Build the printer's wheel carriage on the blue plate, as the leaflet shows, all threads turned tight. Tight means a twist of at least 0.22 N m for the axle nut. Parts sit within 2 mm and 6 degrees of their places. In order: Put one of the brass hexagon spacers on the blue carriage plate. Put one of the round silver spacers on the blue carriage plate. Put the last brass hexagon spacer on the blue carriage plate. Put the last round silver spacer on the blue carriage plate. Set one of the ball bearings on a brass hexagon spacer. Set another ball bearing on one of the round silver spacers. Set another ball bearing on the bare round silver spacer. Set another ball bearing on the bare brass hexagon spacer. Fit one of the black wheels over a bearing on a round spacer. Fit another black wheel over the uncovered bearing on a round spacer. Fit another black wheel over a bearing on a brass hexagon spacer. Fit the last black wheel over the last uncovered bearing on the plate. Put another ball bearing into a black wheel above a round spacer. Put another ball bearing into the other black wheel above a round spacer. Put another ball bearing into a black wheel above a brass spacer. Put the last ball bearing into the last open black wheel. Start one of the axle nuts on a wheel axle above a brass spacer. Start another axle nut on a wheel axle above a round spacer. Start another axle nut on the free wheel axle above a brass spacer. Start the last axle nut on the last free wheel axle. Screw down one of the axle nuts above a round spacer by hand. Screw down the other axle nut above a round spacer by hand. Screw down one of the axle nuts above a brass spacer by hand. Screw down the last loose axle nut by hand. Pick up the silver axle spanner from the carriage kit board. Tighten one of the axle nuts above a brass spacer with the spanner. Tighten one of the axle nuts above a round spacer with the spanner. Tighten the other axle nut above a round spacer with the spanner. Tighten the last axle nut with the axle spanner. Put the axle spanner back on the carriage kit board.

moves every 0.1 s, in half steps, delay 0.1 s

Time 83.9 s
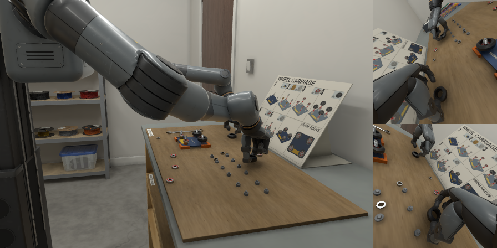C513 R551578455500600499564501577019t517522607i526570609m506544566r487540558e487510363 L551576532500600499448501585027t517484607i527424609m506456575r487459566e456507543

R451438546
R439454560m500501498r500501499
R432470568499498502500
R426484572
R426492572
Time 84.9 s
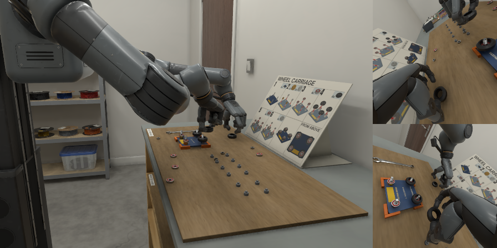C513 R517564486500600498563501577020t517522607i526570609m506545563r487542557e486518378 L551576532500600500448501585027t517484607i527424609m506456575r487459566e456507543

R444510554
R461516536
R478518520
hold
R497504501
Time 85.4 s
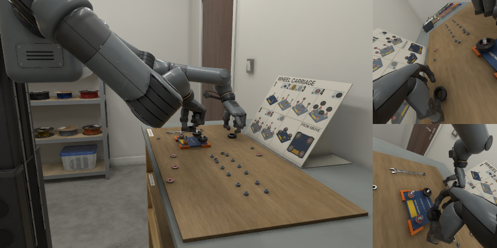C513 R503568498500600498563501578020t517522607i526570609m506545563r487542557e483522389 L551576532500600499448501585027t517484607i527424609m506456575r487459566e456507543

hold
R500500500
R497500501 L500502500
R485510503 L500510500
R473522504 L500518500
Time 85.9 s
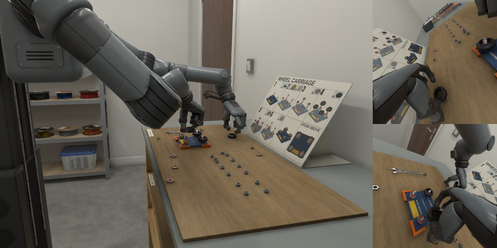C513 R503569498500600499563501577020t517522607i526570609m506545563r487542557e483522389 L551577532500600499448501585027t517484607i527424609m506456575r487459566e456507543

R478528502 L500522500
R491530500 L502522501t501497500i500503500
R498526499 L501518498t501495500i500505500
R500520500 L500510500
R500514500 L500504500t500496500i500505500
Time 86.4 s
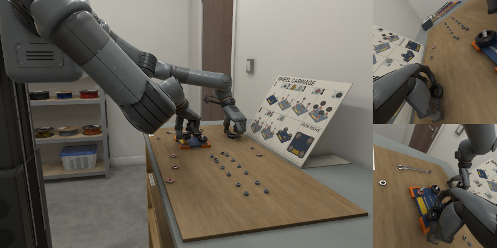C513 R500576499500600499563501578020t517522607i526570609m506545563r487542557e480525390 L551582532500600499448501585022t517481607i526427609m506456575r487459566e458508540

R500510500 L500502500t500502500i500501500
Lt500499500i500503499m500500499r500500499
R500502500 Lt501495499i500506498m500500497r500500497
Lt501491498i500508497
Lm500500497r500500497
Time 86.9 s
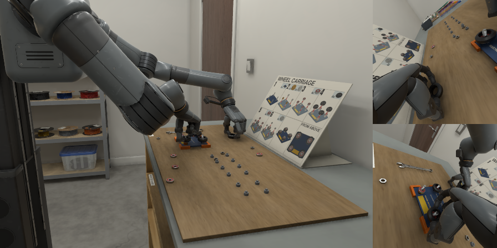C513 R500578499500600499563501578020t517522607i526570609m506545563r487542557e479526390 L551582532500600499448501585020t517479607i526430608m506456572r487459564e458508540

Rt502506499i499493498r500501500 Lt500491498i499509497m500500497r500500497
R500502500t501502499i500498499r500501500 Lm500500497
R500504500t500499500i500501500r500499500 L500498500t501491498m500500497r500500497
R498504499i500501500r500499500 L500488500m500500497r500500497
R498504499t499497500i500501500 L498474499
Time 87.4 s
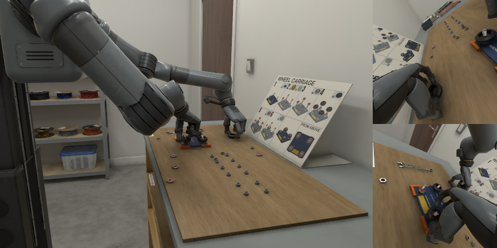C513 R500578499500600499563501578021t517521608i526572609m506545563r487542557e479526390 L551582532500600499448501585019t516478607i526430609m506456569r487459560e458508540

Rt500497500i500502500 L491456500t502492498m500500497r500499497
R500500500t500496500i500503500 L481440497500498500500
L461436493e443484560
R500494500t501503500i500496500m500499512r500499510 L436440489500496500500m500499498r500499499e423486568
R498476499t501505500 L418458484500496500500e413490562
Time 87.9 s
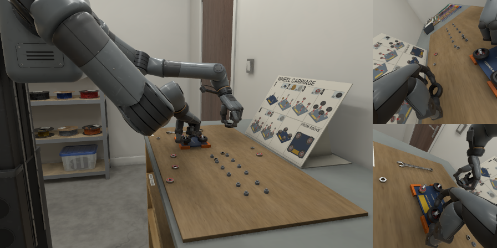C513 R500578499500600499563501578026t517517608i526575609m506544565r487541558e479526390 L543567530501600500446500584019t517478607i526430609m506456565r487458557e445505553

R500456496i500495500 L408472481500494500500
R511446474t500504500i500496500r500500503e520480475 L405486479499494502500
R523448449 L405494479499494502500
R530468426500502500500 L407498478
R532490410 L407502478499496502500
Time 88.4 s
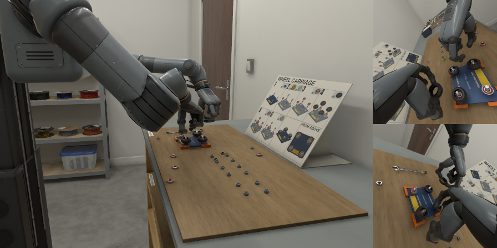C513 R503567492500600499563501577017t517523608i526568609m506544575r487540567e483522384 L520563525501600501442500581019t517478607i526430609m506455564r486458556e425502563

R525504402500504500500i500497499m500500499r500500499 L415504480499496502500
R515508399500506500500t500499500i500500499m500500501r500499500e478482409 L423508482499496502500
R501512401498506499500i500499499m500500499r500499500 L445514489500496500500
R492512400498506499500t500502500i500501500m500500501r500500501 L466518496
R481512404499506502500t500502500 L488512498
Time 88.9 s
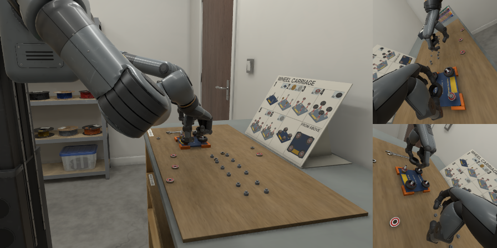C513 R507569463500600499567501574016t517523608i526567608m506544575r487540567e475518356 L501566521501600501439500579019t517478607i526430609m506455564r486457556e406496568

R472512404499506502500 L498504499
R464512406500506500500e444464418
R457512410500506500500
R452514411m500500499
R451514413499504502500
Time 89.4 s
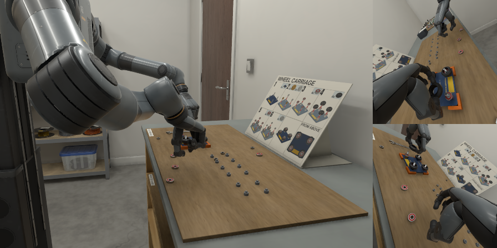C513 R499571440500600499571501571015t517524608i526567609m506544575r487540567e463510338 L501567520501600501439500579019t517478607i526430609m506455564r486457556e406496568

R455518422500504500500
R461520436498504499500
R473524456
R487524477499502502500
R496516491
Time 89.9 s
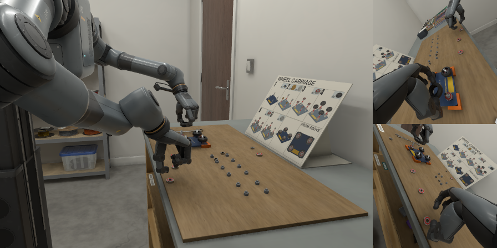C513 R489576423500600499573501569014t517525608i526567609m506544575r487540567e448500325 L500567520501600501439500579019t517478607i526430609m506455564r486457556e406496568

hold
hold
hold
R500510500 L485512499
R500520500 L471524498t503493498i499508497
R500524500 L476530499i499508498
